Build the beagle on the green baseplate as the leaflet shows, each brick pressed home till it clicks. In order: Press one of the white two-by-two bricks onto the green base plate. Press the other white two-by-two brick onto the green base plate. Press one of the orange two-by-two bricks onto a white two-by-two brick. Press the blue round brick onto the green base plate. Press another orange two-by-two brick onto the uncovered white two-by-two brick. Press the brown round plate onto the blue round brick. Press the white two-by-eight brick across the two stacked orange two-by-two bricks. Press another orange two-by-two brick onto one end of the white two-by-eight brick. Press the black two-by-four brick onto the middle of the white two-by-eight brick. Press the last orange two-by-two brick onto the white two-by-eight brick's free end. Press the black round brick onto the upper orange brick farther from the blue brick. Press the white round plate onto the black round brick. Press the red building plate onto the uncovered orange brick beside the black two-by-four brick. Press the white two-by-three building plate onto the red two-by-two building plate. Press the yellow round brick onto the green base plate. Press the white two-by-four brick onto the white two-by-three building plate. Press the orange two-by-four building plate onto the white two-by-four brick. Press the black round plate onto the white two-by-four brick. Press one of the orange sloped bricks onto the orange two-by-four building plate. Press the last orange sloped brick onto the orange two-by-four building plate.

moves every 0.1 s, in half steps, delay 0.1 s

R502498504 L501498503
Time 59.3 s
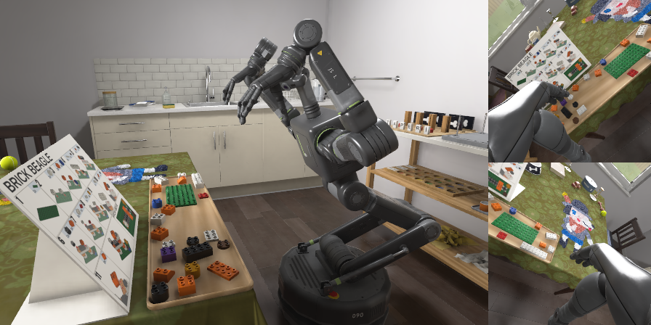C515 R497520561500600500401500486096t515488623i521606624m504606625r487607622l472604602e514497639 L513523453500600500599500514096t515512623i521394624m504394625r487393622l472396602e579537439

B505502500
R502498501 L503496502 B516507500
B530513500
B540517500
B543519500
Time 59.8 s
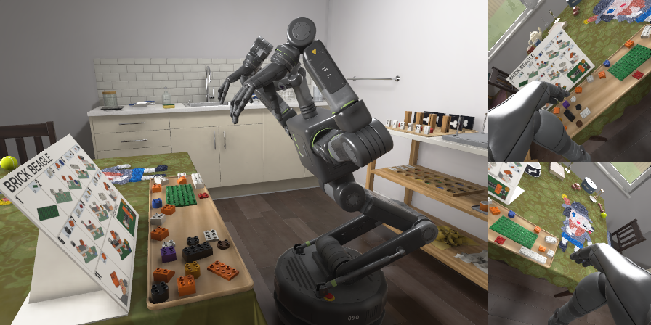C515 R490519556500600500401500486096t515488623i521606624m504606625r487607622l472604602e508497635 L506523448500600500599500514096t515512623i521394624m504394625r487393622l472396602e574537435

B536516500
L507492507 B522510500
hold
hold
hold
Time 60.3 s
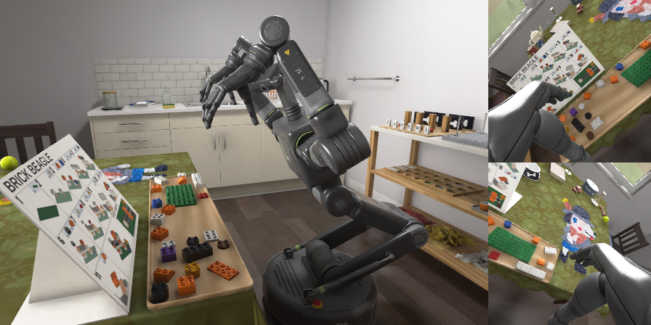C515 R477520548500600500401500486096t515488623i521606624m504606625r487607622l472604602e494497627 L493523440500600500599500514096t515512623i521394624m504394625r487393622l472396602e559537426

hold
hold
hold
hold
hold
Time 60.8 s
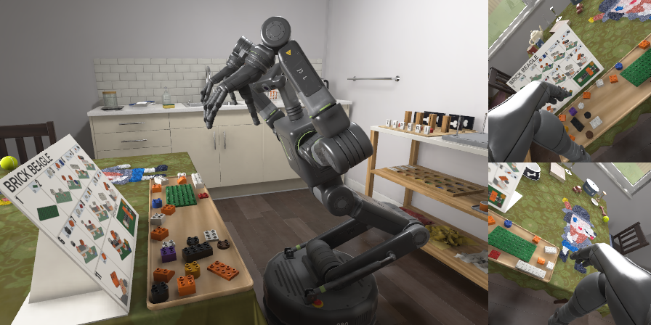C515 R477520548500600500401500486096t515488623i521606624m504606625r487607622l472604602e494498627 L493524440500600501599500514096t515512623i521394624m504394625r487393622l472396602e560537427

hold
hold
hold
Li499500500m500504500
Li498500500m500524497r500516501l500505502
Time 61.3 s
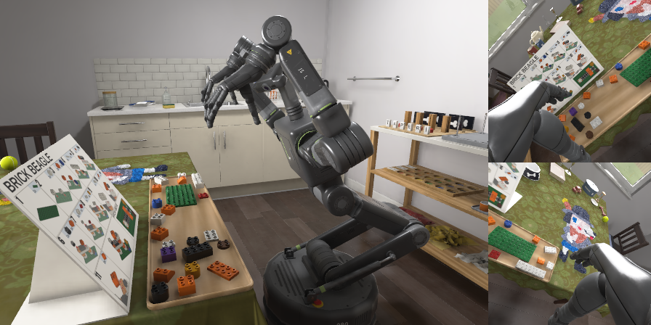C515 R477520549500600500401500486096t515488623i521606624m504606625r487607622l472604602e494497627 L494523441500600500599500514096t515512623i521394624m504394625r487393622l472396602e560537427

Li496500500m501551480r500543492l502529507
Li495500500m502555456r502562465l506558491
Lm502535456r503548448l507559463
Lm501512473l505533455
Lm501503492l501507466
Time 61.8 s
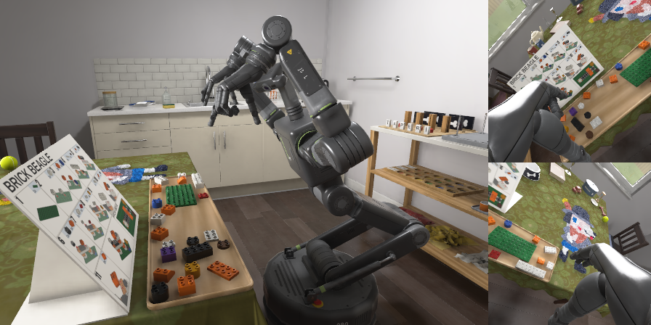C515 R477520549500600500401500486096t515488623i521606624m504606625r487607622l472604602e494497627 L494523441500600500599500514072t515512623i516396624m506455581r490459580l479460583e560537427

Lm500501495l500500489
R502496504 L502494504t500499500i500502500r500500495l500500495
R501480510 L497478505t500493501i500507501
R498462518 L487458506500502500500t500488501i500512500
R489460547 L455458511500506500500t500486500i500508499e450468515
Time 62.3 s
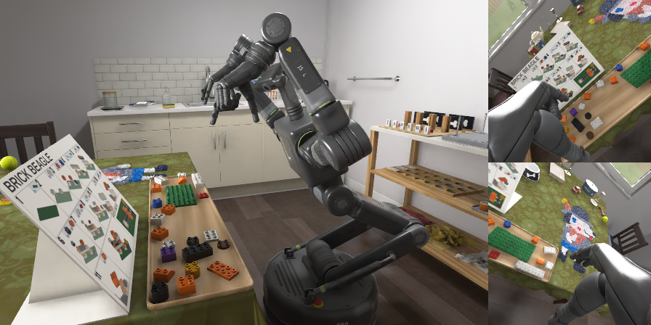C515 R477517549500600500401500486096t515488623i521606624m504606625r487607622l472604602e495497627 L493521441500600501599500514063t515508624i515404627m506456574r490460566l478461560e559536427

R480470580 L418476516500512500500t500487495e440470519
R471486600 L394502520498514499500t500488488i500506490
R469498606 L392516520497514501500t500488484i500511483
R473506601 L400532519499514502500t501490487i501511484
R474510600 L404544516501514503500i501510491
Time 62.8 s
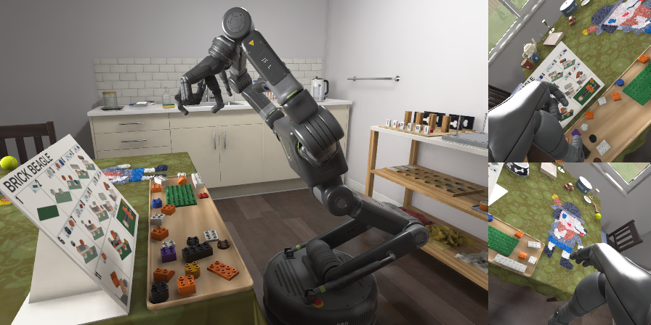C515 R470513571500600500401500486096t515488623i521606624m504606625r487607622l472604602e495501643 L470519445501600500600499503033t516486611i516420613m506456574r490460566l478461560e544529432

R474520600e512544581 L412560515501512503500i500503497
R474530600e516550582 L419572515499510502500t500495499i500503499e469520504
R475544594e514558578 L431584515499510502500i501503499e478526500
R477556587e514564574 L442590513499508502500t499500500i500501500
R480570575e518566569 L454598508502506501500t500500499i500502500
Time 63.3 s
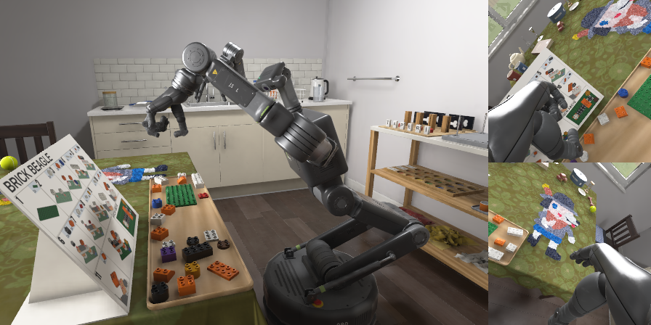C515 R463522597500600500401500486096t515488623i521606624m504606625r487607622l472604602e498514664 L448538449500600500600499492022t516479606i517427607m506456574r490460566l478461560e534533434

R485580560e519566560 L462602507502506501500t501492498i501509497m500500498r500499498l501499498
R491582540e517558547 L471606505t501498500i500501500m501500500r500499500l501500500
R495576523e513548535 L478608505499504502500t501496500i501504499m500500499r500500499l500500499
R498558511e508534522 L483608504t500503501i499496502m500500501r500500501l500500501
R501542506e506522513 L489606502
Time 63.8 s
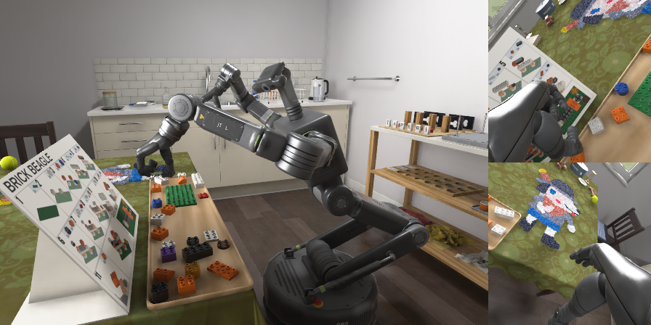C515 R459542608500600500401500486096t515488623i521606624m504606625r487607622l472604602e503530679 L439566450500600500599500488016t517475606i517432606m506456573r490460565l479461559e534543431

R503524502 L494600501l500500501
R503508499 L499586502
L500562500
R502498501 L502544501
L501522503
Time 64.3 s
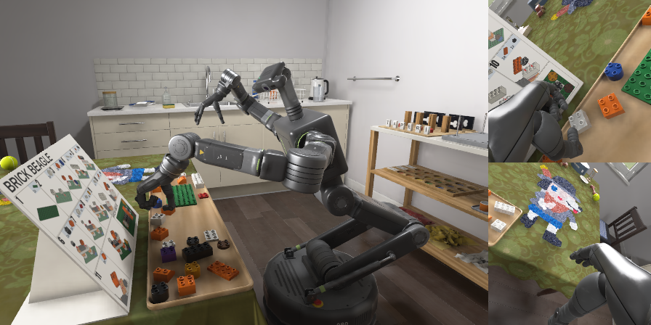C515 R459547608500600500401500486096t515488623i521606624m504606625r487607622l472604602e504533681 L437589450500600500599500488020t517478606i517429608m506456574r490459566l479461560e536552429

hold
L502498501
L502496501500502500500
hold
hold
hold
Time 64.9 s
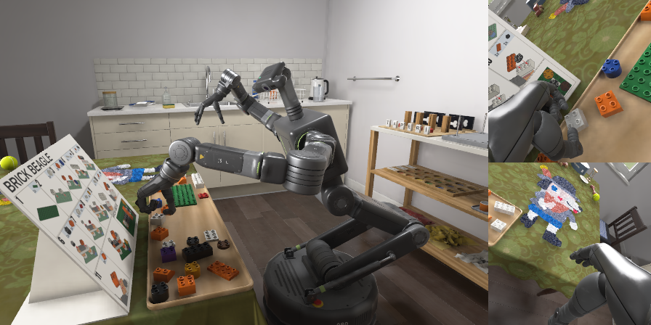C515 R459547609500600500401500486096t515488623i521606624m504606625r487607622l472604602e504533681 L437591450500600500599500487020t517478606i517429608m506456574r490459566l479461560e536553429

hold
R502496501
R503496502 L503494502
R503496502
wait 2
L501504498
L501508498
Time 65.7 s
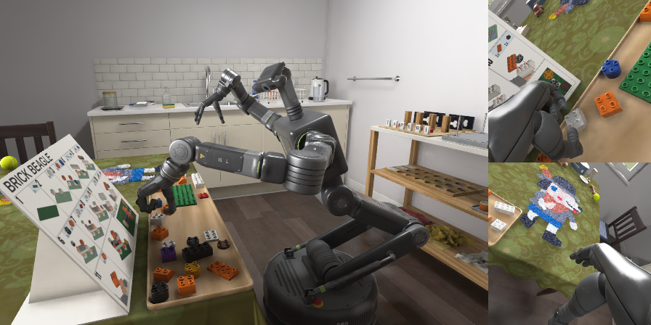C515 R459546609500600500401500486096t515488623i521606624m504606625r487607622l472604602e504533681 L437591450500600500599500487020t517478606i517429608m506456574r490459566l479461560e537553429

L503508499
L502504501
L502502501
hold
hold
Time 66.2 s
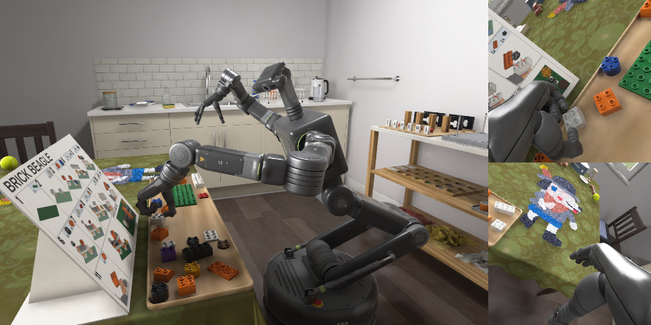C515 R459546609500600500401500486096t515488623i521606624m504606625r487607622l472604602e504533681 L437593450500600500599500487020t517478606i517429608m506456574r490459566l479461560e537554429

hold
Lt501495500i501505500
hold
Li501505500
Li500505500
Lt500499500i500505500
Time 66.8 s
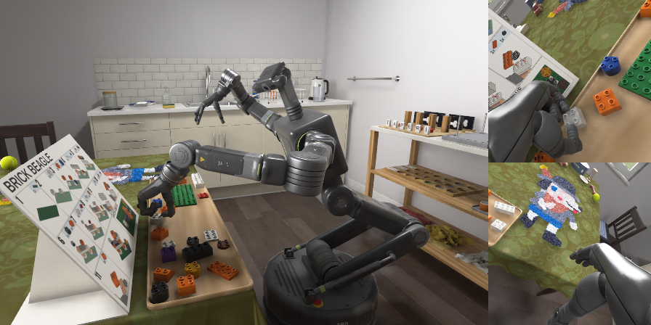C515 R459546609500600500401500486096t515488623i521606624m504606625r487607622l472604602e504533681 L437593450500600500599500487013t518473606i518434608m506456574r490459566l479461560e537554429

Lt500498500i500505500
Lt499500499i500502499
Lt500496498i501505497m500500498r500500498l500500498
Lt501490496i502509495m500500497r500500497l501500497
Lt501490497i502509496m500500497
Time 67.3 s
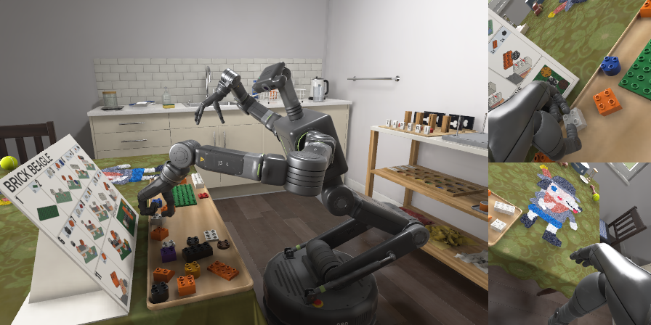C515 R459546609500600500401500486096t515488623i521606624m504606625r487607622l472604602e504533681 L437593450500600500599500487009t517471605i518439607m506456573r490459565l478461559e537554429

Li502509496m500500497r500500497l501499497
Lm500500497r500500497
L501488503m500500497l500500498
L501470503t501493497i501509496m500500497r500500497l500500498
L504452519500494500500t500496497i500506497m500500497l500500498
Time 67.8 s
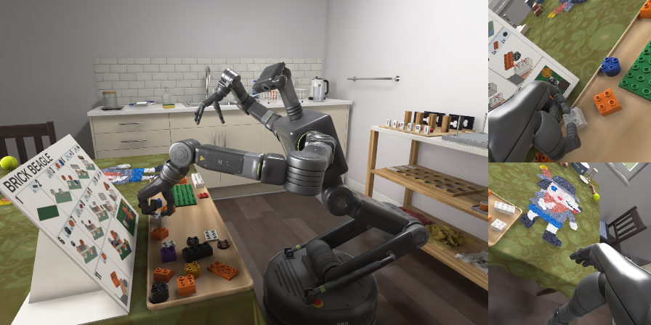C515 R459547609500600500401500486096t515488623i521606624m504606625r487607622l472604602e504533681 L437592450500600500599500487008t517470607i519438608m506456568r490460561l479460555e537553429

L510446547500486500500t500498498i500505498m500500497r500499497l500499498e491472506
L514454574500482500500m500500497l500499498
L517470587500478500500t500497498i501506498r499499498
L517486595500474500500t500496497i501507497m500499498
L516494596500474500500t501495497i502508496r499499499l500499499
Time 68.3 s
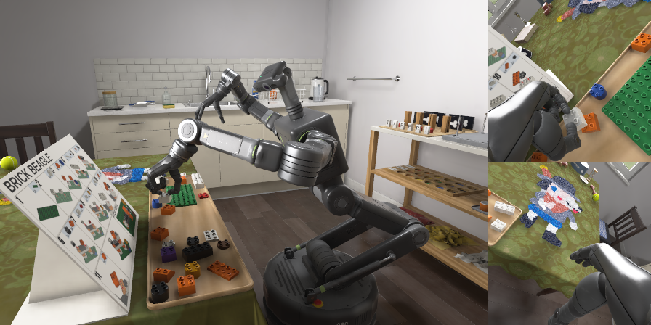C515 R460546609500600500401500486096t515488623i521606624m504606625r487607622l472604602e505532681 L440582466500600500600500502008t517470607i518438608m506456564r490459557l479459552e534548430

L517500595500474500500t501494496i502509495m500499499
L518506590500474500500t501493496r500499499e451482528
L516516579500478500500t500492496i501510495r500499499e453484529
L513528561500484500500
L508532539501490498500
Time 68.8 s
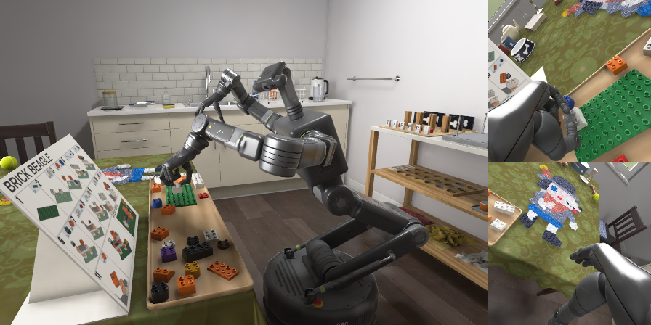C515 R459547609500600500401500486096t515488623i521606624m504606625r487607622l472604602e504533681 L444584489500600500597500523008t518470607i518438608m506455563r490458556l478458551e523544436

L505530518
L502520504
hold
hold
hold
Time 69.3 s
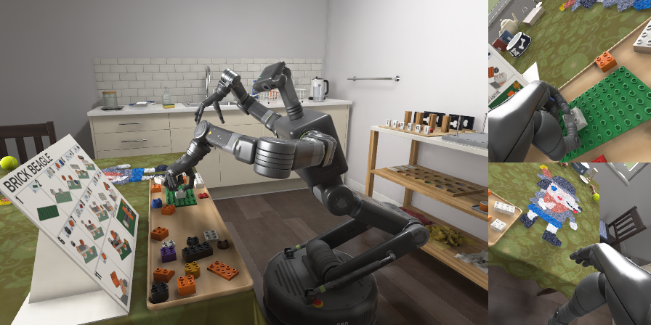C515 R459546609500600500401500486096t515488623i521606624m504606625r487607622l472604602e504533681 L445590493501600500596499526008t518470607i518438608m506455563r490457556l478458551e519546438

L502496501502504501500
L502496501502508501500
L503496499502506501500
L501498498
L503502499
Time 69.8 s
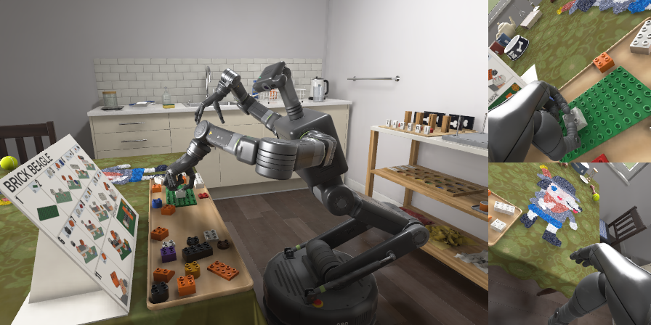C515 R459546609500600500401500486096t515488623i521606624m504606625r487607622l472604602e504533681 L445590493500600501597500523008t518470607i518438608m506455563r490457556l478458551e520546437

L503504499
L503502502
L502500504
L500502504
L497500501
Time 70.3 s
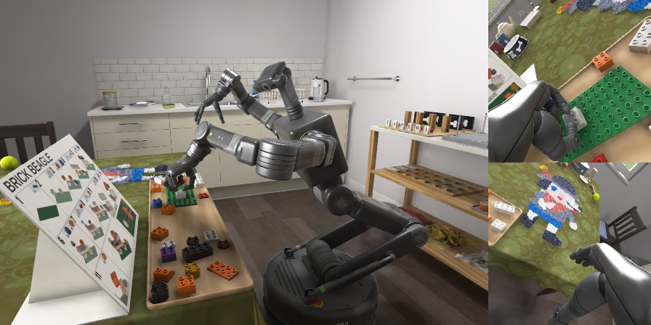C515 R459546609500600500401500486096t515488623i521606624m504606625r487607622l472604602e504533681 L445590493500600501597500523008t518470607i518438608m506455563r490457556l478458551e521547437

L499500497
L500502496
L502506497
L503508499
L503508499
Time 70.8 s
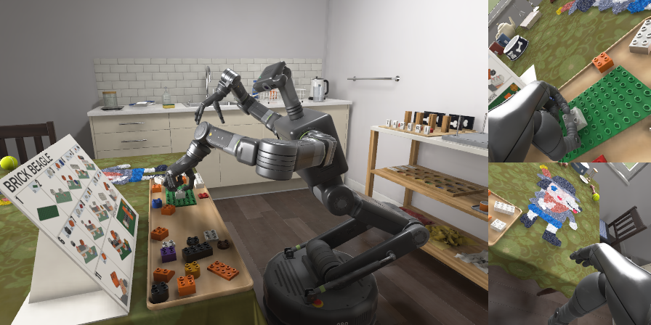C515 R460546609500600500401500486096t515488623i521606624m504606625r487607622l472604602e504533681 L444590493500600501597500523008t518470607i518438608m506455563r490457556l478458551e520547437

hold
hold
L504514498
L504520498
L504526498
L503526499
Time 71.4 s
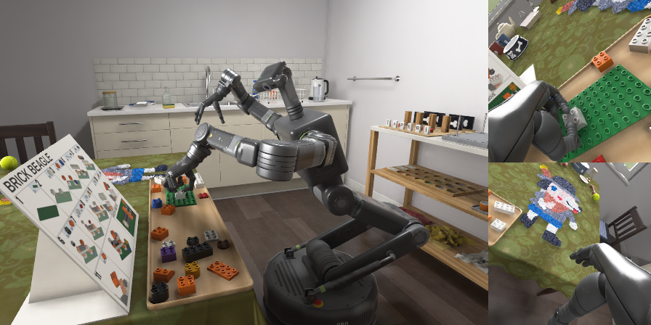C515 R460546609500600500401500486096t515488623i521606624m504606625r487607622l472604602e504533681 L444591493499600501597501523008t518469606i518438607m506455563r490457556l478458551e520548437

L503526499
hold
L501514498
L503504499
L503502499
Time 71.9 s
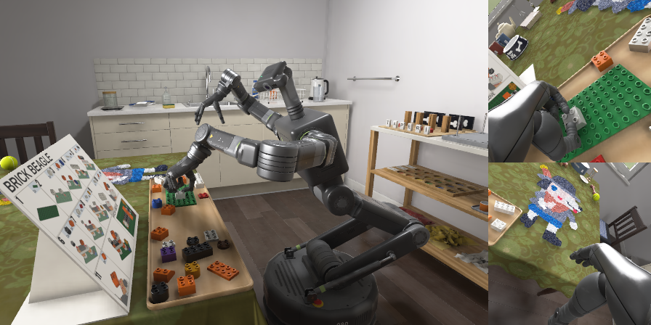C515 R459547609500600500401500486096t515488623i521606624m504606625r487607622l472604602e504533681 L444592493499600501597500523008t518469606i518438607m506455563r490457556l478458551e520548437

hold
hold
hold
L503500499t500494498i501508497
L503498499t500498499i500503499
Lt500501500i500499500
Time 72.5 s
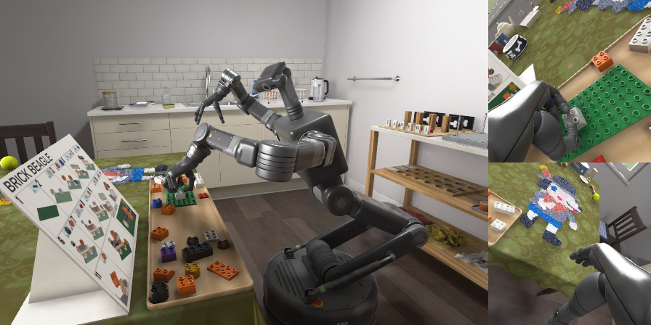C515 R459546609500600500401500486096t515488623i521606624m504606625r487607622l472604602e504533681 L444591493500600501597500523008t518470607i518438608m506455563r490457556l478458551e520548437

L503494499t500502500i500498500e498490503
L501478510t500503500i500497500
L498462525t500503500i500497500
L492462557t499507501i499492500m500501505r500500503l501502502
L485472586500498500500m500501506r500501504l500501503
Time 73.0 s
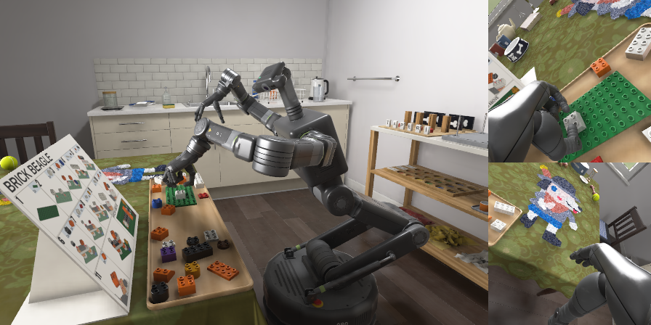C515 R460546609500600500401500486096t515488623i521606624m504606625r487607622l472604602e504533681 L444587497500600501597500523013t518473607i518435608m506455563r490457556l478458551e519545439

L482484605498498499500t499504500m500500506r500502507l501502506e426474571
L481492607m500500506r500501504l500501504e427476579
L484496606499498502500t500500499m500500505r500499504e432484583
L483500608499496502500m500501504r500500502l500500502e435490589
L482504605m500500502r500500502e442492594
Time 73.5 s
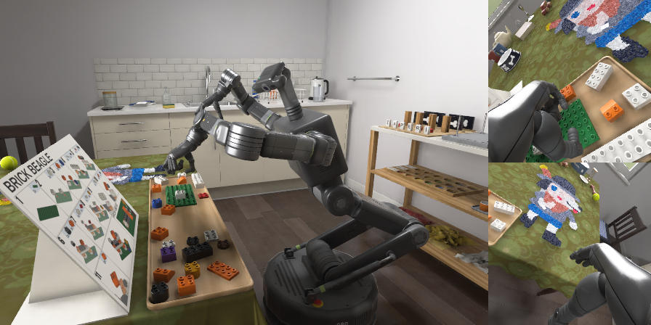C515 R459547609500600500401500486096t515488623i521606624m504606625r487607622l472604602e504533681 L439584524500600500597500525021t517478607i517428608m506456573r490458563l478460557e501539457

L483508601500498500500
L487518587r500501501l501500501
L489524572r500501501
L495528542l500500501
L499524516r500500501
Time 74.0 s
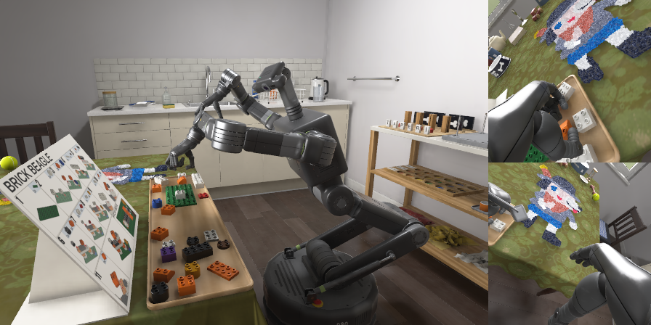C515 R459547609500600500401500486096t515488623i521606624m504606625r487607622l472604602e504533681 L435589548501600500597499526021t517478606i517428608m506456574r490460565l479461559e489539479

L502514501
hold
L501498498
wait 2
L501498498500498500500
L503500499
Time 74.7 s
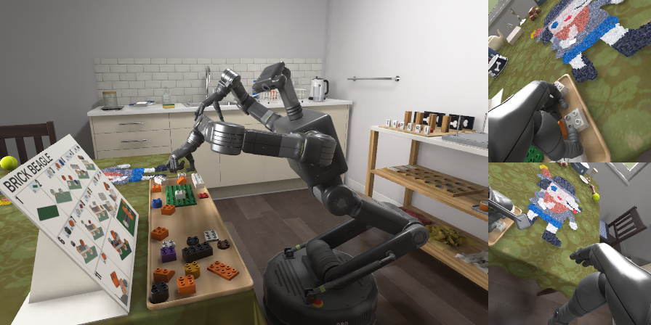C515 R459546609500600500401500486096t515488623i521606624m504606625r487607622l472604602e504533681 L434591549500600500597500526021t517478606i517428608m506456574r490460566l478461559e488541481

L503504499
L503506499
L503506499
L503504499
hold
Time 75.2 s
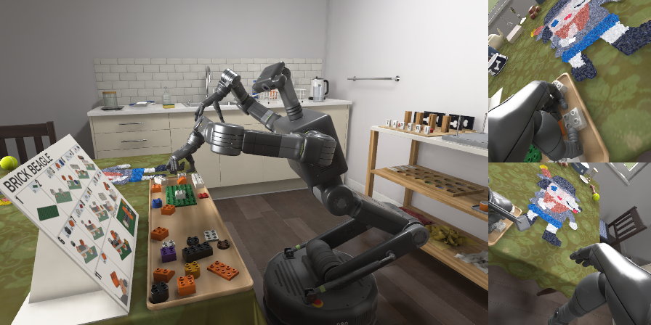C515 R459547609500600500401500486096t515488623i521606624m504606625r487607622l472604602e504533681 L435593549501600500596499527021t517478606i517428608m506456574r490460566l478461559e488542481

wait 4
L502498497
hold
hold
hold
Lt500495500i500505500
hold
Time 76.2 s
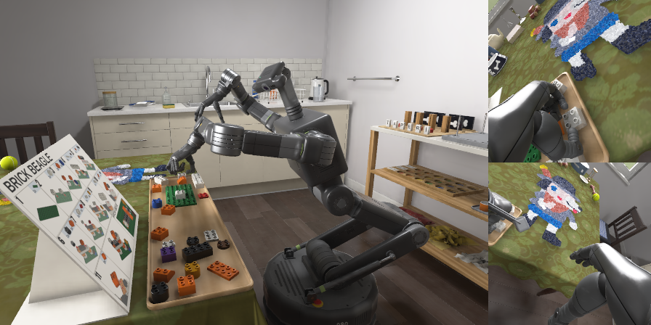C515 R459547609500600500401500486096t515488623i521606624m504606625r487607622l472604602e504533681 L435593549501600500596500527021t517478606i517428608m506456574r490460566l478461559e488542481

Li500505500
Li501505500
Li501505500
Lt501498500i501505500
Lt500500499i500502499
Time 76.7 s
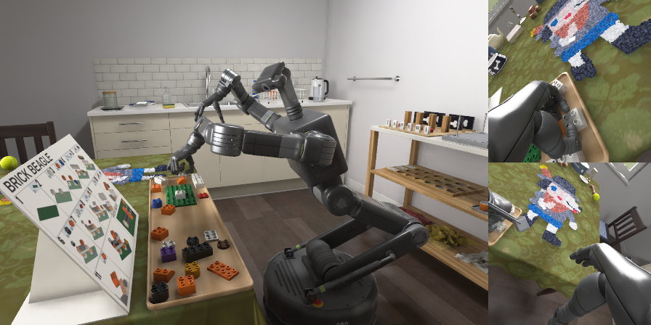C515 R459547609500600500401500486096t515488623i521606624m504606625r487607622l472604602e504533681 L435593549501600500596500527012t517473607i518436608m506456574r490460566l478461559e488542481

Lt500496498i500505497m500500498r500500498l501500499
Lt500492496i501508495m500500497r500500497l501500497
Lt501490497i502510496m500500497r500500497
Lt501491497m500500497r500500497
Lm500500497r500500497l501500498
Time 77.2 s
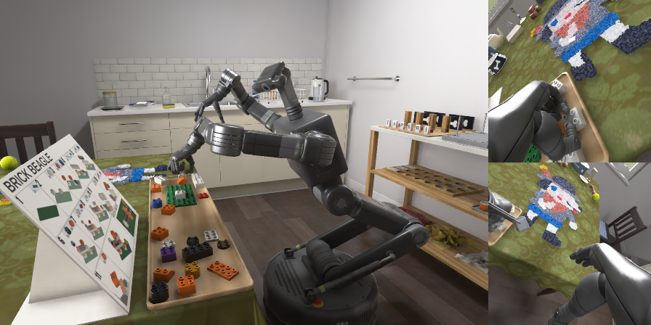C515 R459547609500600500401500486096t515488623i521606624m504606625r487607622l472604602e504533681 L435593549501600500596499527009t517471606i518439607m506456571r490460563l479460557e488542481

L501488498t501491496m500500497l501499498e502490501
L501468498m500500497r500500497l500499498e503480502
L503450485e509476489
L507446459m500500497r500499497l500500498e518476469
L508456432
